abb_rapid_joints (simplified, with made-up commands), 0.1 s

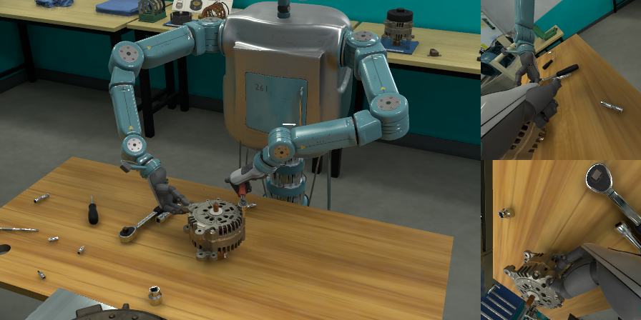R joints 97 36 -132 78 4 30 -110, 560 -98 127, 19 98 0, 0 0 -100, 1, tips 26 35 124, 27 54 125, 4 48 121. L joints 83 30 -98 99 84 -44 -3, 440 21 97, -14 2 -99, -31 95 6, 0, tips 54 -100 78, 24 -43 56, 5 -40 53. Torso joints 289. Base. Camera 1671 512 958, -81 -33 -48, -38 93 -1
T_ROB_R: MoveAbsJ [97.0,35.5,-131.7,78.5,4.3,30.3,-110.3], v10, fine, tool0;
T_ROB_R: g_MoveTo 1.3;
T_ROB_R: Set_thumb [26.5,35.0,123.6];
T_ROB_R: Set_index [27.2,54.4,124.8];
T_ROB_R: Set_middle [4.5,48.1,121.0];
T_ROB_L: MoveAbsJ [83.3,30.3,-97.8,98.6,83.9,-43.9,-3.2], v10, fine, tool0;
T_ROB_L: g_MoveTo 0.0;
T_ROB_L: Set_thumb [54.4,-99.6,77.9];
T_ROB_L: Set_index [23.7,-43.4,56.4];
T_ROB_L: Set_middle [5.3,-39.9,53.4];
Set_torso [288.5];
Set_base [0.0,0.0,0.0];

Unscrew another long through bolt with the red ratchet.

T_ROB_R: MoveAbsJ [96.5,35.2,-131.1,78.0,4.5,30.4,-110.7], v30, fine, tool0;
T_ROB_R: g_MoveTo 0.0;
T_ROB_R: Set_thumb [24.6,65.8,108.6];
T_ROB_R: Set_index [19.7,36.8,116.8];
T_ROB_R: Set_middle [4.3,48.0,120.4];
T_ROB_L: MoveAbsJ [81.5,32.5,-93.9,91.5,103.0,-54.9,-39.6], v300, fine, tool0;
T_ROB_L: Set_thumb [54.3,-99.6,78.0];
T_ROB_L: Set_index [23.5,-47.8,54.9];
T_ROB_L: Set_middle [4.7,-45.7,52.3];
